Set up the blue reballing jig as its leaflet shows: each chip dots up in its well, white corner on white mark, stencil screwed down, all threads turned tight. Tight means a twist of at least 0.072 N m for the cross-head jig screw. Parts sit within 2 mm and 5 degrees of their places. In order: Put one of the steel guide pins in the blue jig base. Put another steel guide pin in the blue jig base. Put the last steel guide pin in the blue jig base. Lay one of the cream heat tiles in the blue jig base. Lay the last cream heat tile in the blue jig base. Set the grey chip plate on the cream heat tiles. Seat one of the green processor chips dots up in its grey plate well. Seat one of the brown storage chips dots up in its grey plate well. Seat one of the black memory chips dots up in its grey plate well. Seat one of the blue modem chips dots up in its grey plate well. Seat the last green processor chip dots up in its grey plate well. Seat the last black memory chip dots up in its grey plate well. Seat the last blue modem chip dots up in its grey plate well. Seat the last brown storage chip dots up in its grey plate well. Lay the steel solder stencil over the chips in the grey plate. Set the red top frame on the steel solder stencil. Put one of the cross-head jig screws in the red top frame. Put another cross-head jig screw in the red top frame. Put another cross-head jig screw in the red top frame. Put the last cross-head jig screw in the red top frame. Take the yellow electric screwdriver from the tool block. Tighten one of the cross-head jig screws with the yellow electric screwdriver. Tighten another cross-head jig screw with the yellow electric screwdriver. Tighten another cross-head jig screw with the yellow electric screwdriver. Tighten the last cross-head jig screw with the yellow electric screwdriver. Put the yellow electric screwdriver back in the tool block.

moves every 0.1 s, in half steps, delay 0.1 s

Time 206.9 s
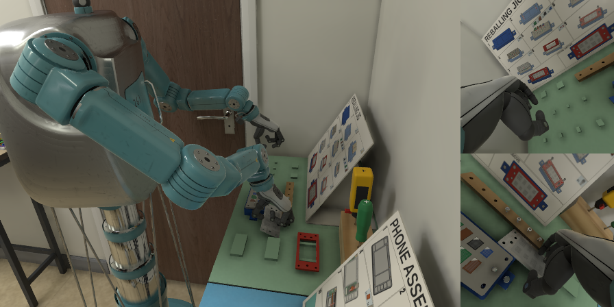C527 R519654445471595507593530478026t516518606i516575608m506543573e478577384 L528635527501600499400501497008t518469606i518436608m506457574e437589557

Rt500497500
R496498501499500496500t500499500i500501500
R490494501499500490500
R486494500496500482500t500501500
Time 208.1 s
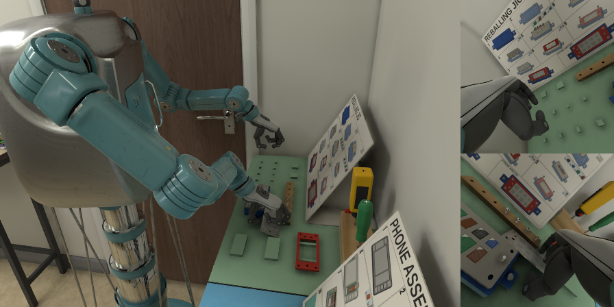C527 R519656444502600500597498477029t516516607i516577608m506544574e474581384 L528635527501600499400501497008t518469606i518436608m506457574e437589557

R518504496
R514504497
R510506499
R504506499e506496506
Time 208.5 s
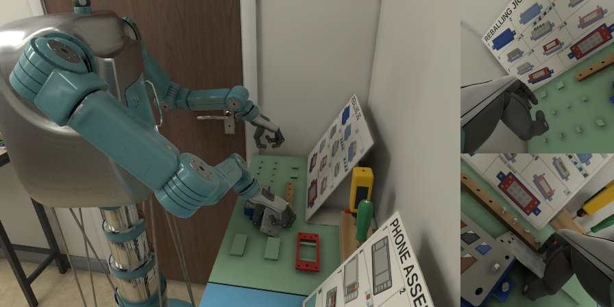C527 R522657443501600500597499477029t516516607i516577608m506544574e474581385 L528635527501600499400501497008t518469606i518436608m506457574e437589557

R501504499
hold
hold
R501504499499502499500t500505500i500496500
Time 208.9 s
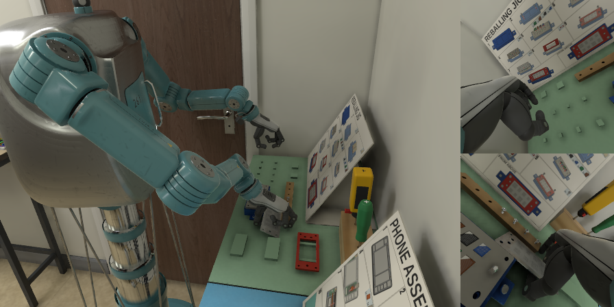C527 R522657443501600500597499478029t516516607i516577608m506544574e475580385 L528635527501600499400501497008t518469606i518436608m506457574e437589557

Rt501506500i501495500
Ri501495500
Rt501504500i501495500
Ri500495500
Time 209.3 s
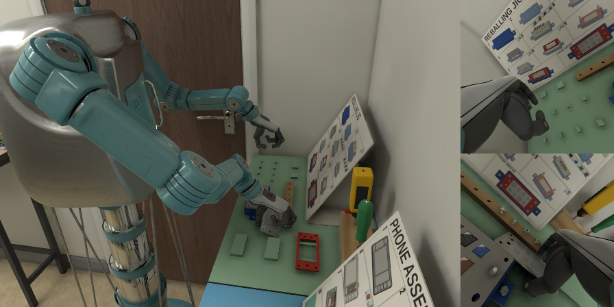C527 R523657443502600499597498477022t516521607i517572608m506544574e475580386 L528635527501600499400501497008t518469606i518436608m506457574e437589557

Ri500495500
Rt499497500i500495500
Ri501495500
Ri501495500
